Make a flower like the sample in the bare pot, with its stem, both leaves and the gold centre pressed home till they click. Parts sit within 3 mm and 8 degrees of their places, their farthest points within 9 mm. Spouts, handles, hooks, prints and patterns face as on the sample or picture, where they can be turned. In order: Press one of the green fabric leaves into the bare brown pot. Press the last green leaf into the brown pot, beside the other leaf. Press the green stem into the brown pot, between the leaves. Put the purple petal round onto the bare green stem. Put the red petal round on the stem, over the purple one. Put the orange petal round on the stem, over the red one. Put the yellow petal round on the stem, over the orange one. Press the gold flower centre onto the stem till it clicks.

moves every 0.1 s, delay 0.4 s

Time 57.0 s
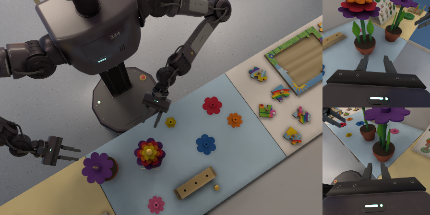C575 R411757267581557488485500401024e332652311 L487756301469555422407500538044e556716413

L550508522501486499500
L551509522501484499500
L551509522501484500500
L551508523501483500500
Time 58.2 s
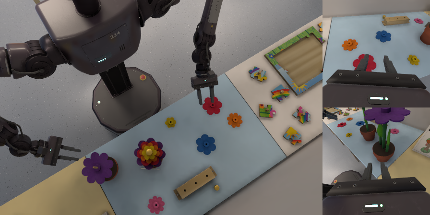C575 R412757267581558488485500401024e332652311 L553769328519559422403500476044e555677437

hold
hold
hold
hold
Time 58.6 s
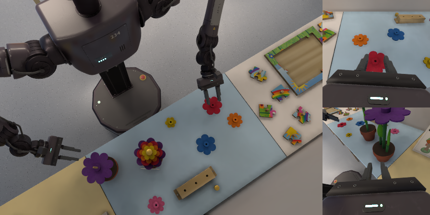C575 R412757267581558488485500401024e332652311 L561774330526560424405500467044e556680436

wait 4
L499500500
hold
hold
hold
L500506499
L500512498
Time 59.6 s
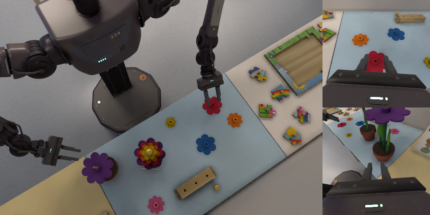C575 R412757267581558488485500401024e332652311 L561775330526560424405500467044e556680436

L501515497
L501515496
L501512498
L500507499
hold
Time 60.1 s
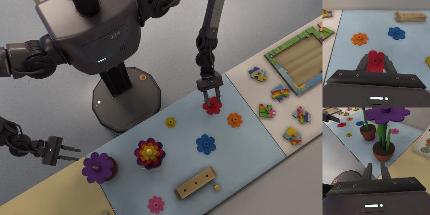C575 R412757267581558488485500401024e332652311 L561778329526560424405500467044e556683436

L500500501
L500499501500499500460
L500500501500499500460
L499500501500500500460
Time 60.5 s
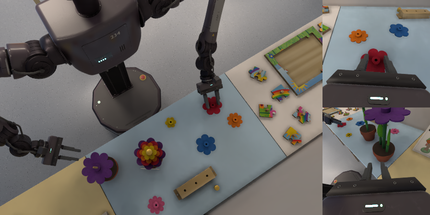C575 R412757267581558488485500401024e332652311 L562783328526560424405500467044e556689435

L500499501500500500460
L500499501500500500473
hold
L499498501
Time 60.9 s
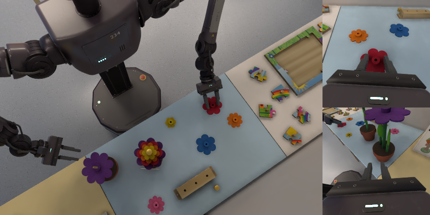C575 R412757267581558488485500401024e332652311 L562783328527560424406500467041e556689434

L499493500
L499487500
L497485498500501500500
L493485495500503499500
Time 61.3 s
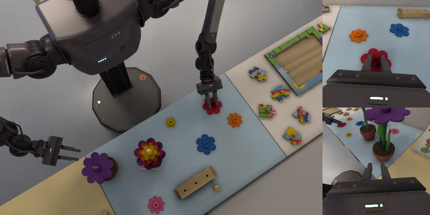C575 R412757267581558488485500401024e332652311 L562783328527560425406500467025e556689434

L485479488499506499500
L478470482499508500500
L472464478499510500500
L468462475499511500500
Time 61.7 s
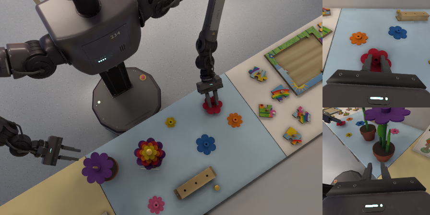C575 R412757267581558488485500401024e332652311 L561779327526560424406500467024e556686435

L467461474499511500500
L467461474499511500500
L467461474499511500500
L468461474498511500500
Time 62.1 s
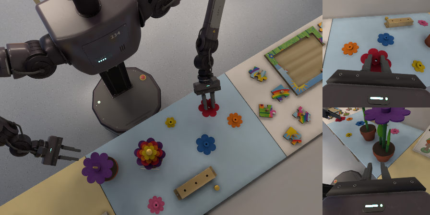C575 R412757267581558488485500401024e332652311 L552767320518559421402500478024e556682436

L468461475498511500500
L468461475499510500500e509523473
L468461475500508501500e510526463
L468461474500507500500
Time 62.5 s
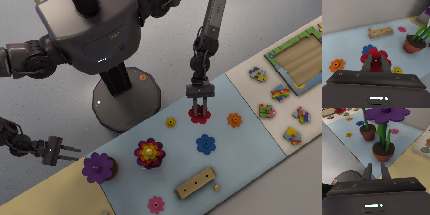C575 R412757267581558488485500401024e332652311 L539752309506558419400500493024e557685434

L468462475499507500500
L468462475499506500500
L467463475500505500500
L465466475500505500500
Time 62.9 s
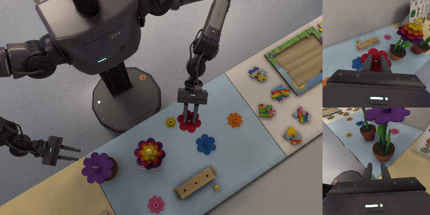C575 R412757267581558488485500401024e332652311 L524733296492556418400500509024e561695422

L461471475500504500500
L456477476500504500500
L452484477500505500500
L451491478501505500500
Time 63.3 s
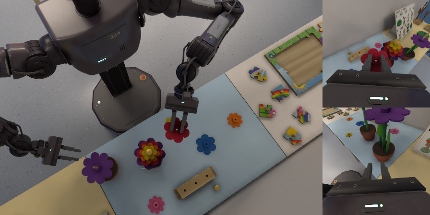C575 R412757267581558488485500401024e332651311 L510716284485555418402500518024e563702397

L450498480501504499500
L449504482501504499500
L448506482501505500500
L448506482501506500500
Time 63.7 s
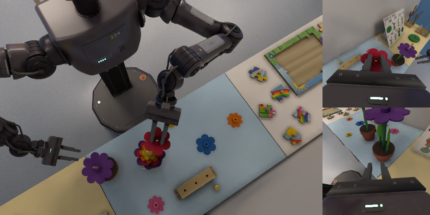C575 R411758267581558488485500401024e332651311 L494707274480556419403500524024e558700369

L448506483501508500500
L448507484501509500500
L451508485501511500500
L457509487500512500500
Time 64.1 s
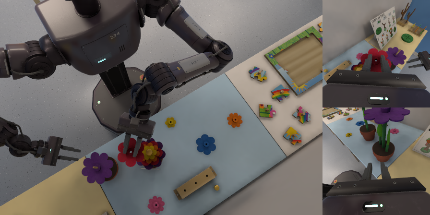C575 R411758267581557488485500401024e332651311 L468707263474558423405500532024e546697349

L471510492500508500500
L486510497500504501500
L495507500500502501500
L499502501
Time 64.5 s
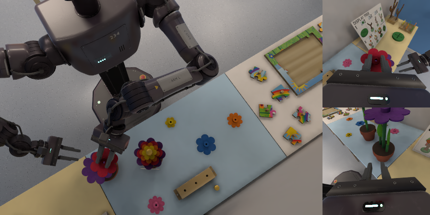C575 R411758267581557488485500401024e332651311 L445711255465560428410500544024e532696337

L500500501
hold
hold
hold
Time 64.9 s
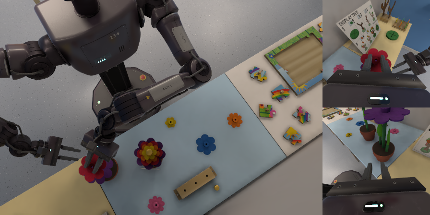C575 R411758267581557488485500401024e332651311 L437715252459560431414500551024e528697335

hold
hold
L501499502
L502499503
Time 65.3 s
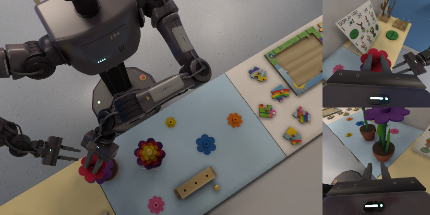C575 R411758267581557488485500401024e332651311 L436716252459560432414500551024e527698335

hold
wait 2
L500503501
L500506502
L500508502
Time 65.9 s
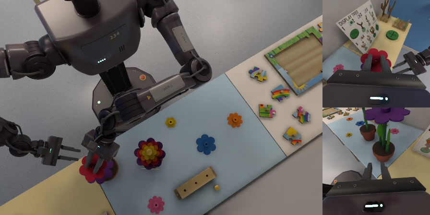C575 R411757267581557488485500401024e332651311 L437716252459560431414500551024e528698335

L500509502
L501512501
L501515501
L501519502
L501519502
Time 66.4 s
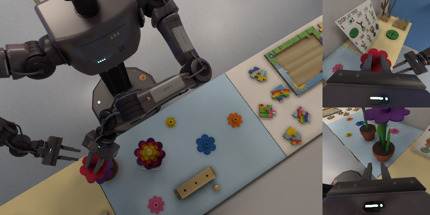C575 R411758267581557488485500401024e332651311 L437718252459560432414500551024e528699335

L501515502
L501510502
L501505502
hold
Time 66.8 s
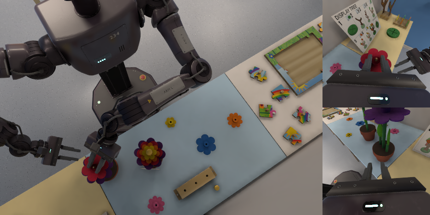C575 R411758267581557488485500401024e332651311 L437725252459560432414500551024e529702337

hold
L501499501500500500513
hold
hold
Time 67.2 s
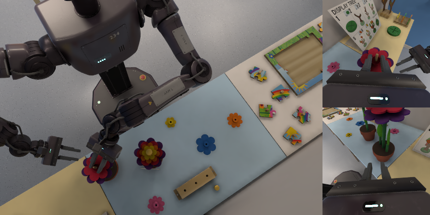C575 R411758267581557488485500401024e332651311 L437730252459560431414500552024e530705338

hold
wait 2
L500498503
L504493508
L508488513
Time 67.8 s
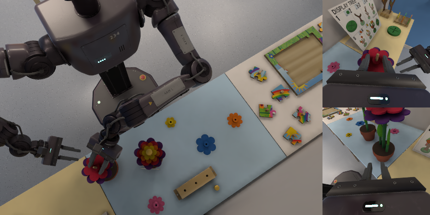C575 R412758267581557488485500401024e332651311 L437730252459560432414500551037e530705338

L511487517
L514487519500500500506
L522487522
L531488525499500500500
L539489528499499500500
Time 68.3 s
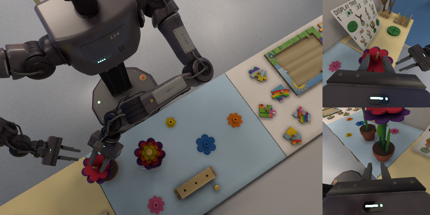C575 R411758267581557488485500401024e332651311 L438728254459560431414500551037e532704339

L543490530
L545491531500498500500
L546494530500498500500
L547498527499497500500
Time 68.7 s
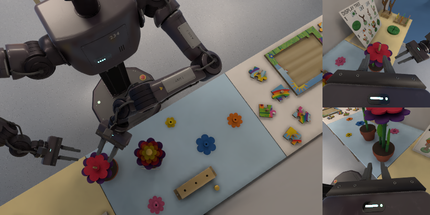C575 R411758267581557488485500401024e332651311 L448722264459559431414500551039e540703346

L549503525499496500500
L549508523500495501500
L549512521500495501500
L549516519500494500500
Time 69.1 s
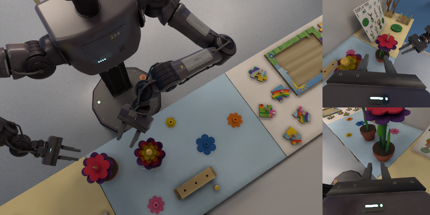C575 R412757267581557488485500401024e332651311 L467719277460559429413500549043e554702363

L549519517500493500500
L549521515499492500500
L549523514499491500500
L549524513500490500500
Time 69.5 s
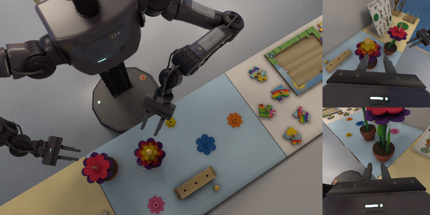C575 R411757267581557488485500401024e332651311 L489722287465558426410500543043e563702389

L549524513500489500500
L549524514499488500500
L549524514499488500500
L549524514500487500500
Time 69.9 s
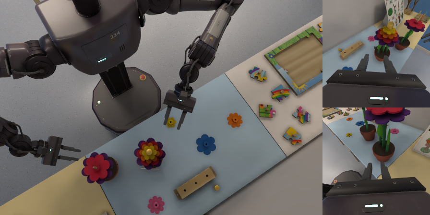C575 R411757267581557488485500401024e332651311 L510731293474558422405500532043e563698414

L549524514500486500500
L549524514499485500500
L550523514499484500500
L550524515500484500500
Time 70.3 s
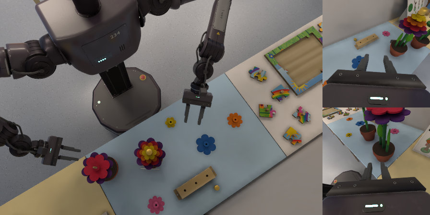C575 R412757267581557488485500401024e332652311 L529741298486557419401500517043e560690428

L550524514500484500500
L548526514499484500500
L546527513499484499500
L543528511500486499500
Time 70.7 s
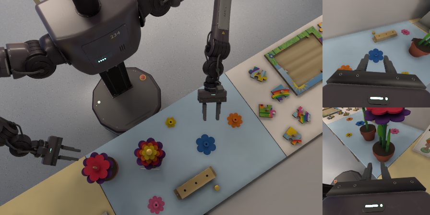C575 R412757267581558488485500401024e332652311 L551751304503557418400500496043e558686432

L536526508500489500500
L524522504500492500500
L512516501
L504508500500498500500
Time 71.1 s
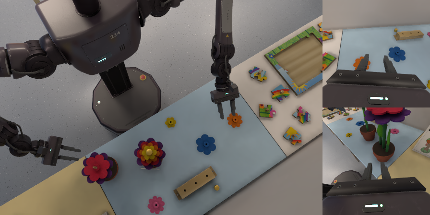C575 R412757267581558488485500401024e332652311 L575764311526556421405500469043e558688432

L501502501
hold
hold
hold
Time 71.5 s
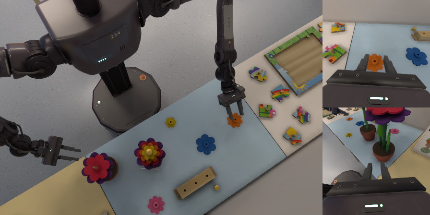C575 R412757267581558488485500401024e332651311 L587774312535556425409500458043e558694429

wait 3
L499499500
L498500500
hold
hold
L500499500
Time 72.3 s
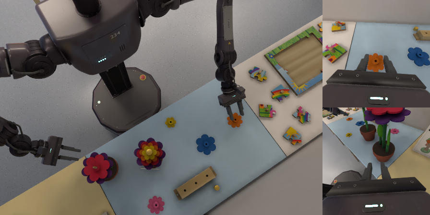C575 R412757267581558488485500401024e332651311 L587775312535557425410500457043e558695429

hold
L500500501
L501505500
L501511498
L502514496
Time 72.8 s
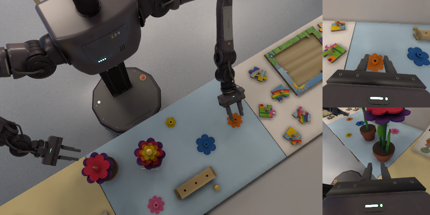C575 R412757267581558488485500401024e332651311 L587775312535557425410500457043e558695429

L502514496
L501511497
L500507499
hold
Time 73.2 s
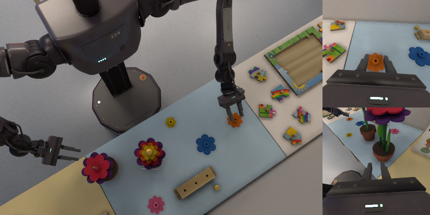C575 R412757267581558488485500401024e332651311 L587777312535557426410500457043e558697428

hold
L500499501500500500460
L500499501500500500460
L500499501500500499460
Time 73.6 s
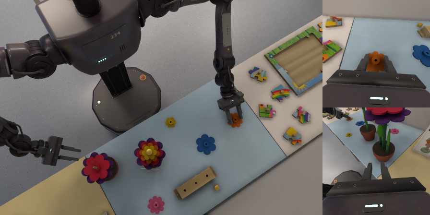C575 R412757267581558488485500401024e332651311 L588783310535556425410500457043e558701425

hold
L499500501500500500462
hold
L499499500
L500493500
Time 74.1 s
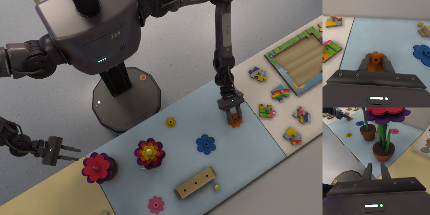C575 R412757267581558488485500401024e332651311 L588783310536556426410500457030e558701425

L499487500
L497486499500501500500
L491486495499502500500
L483481488500504500500
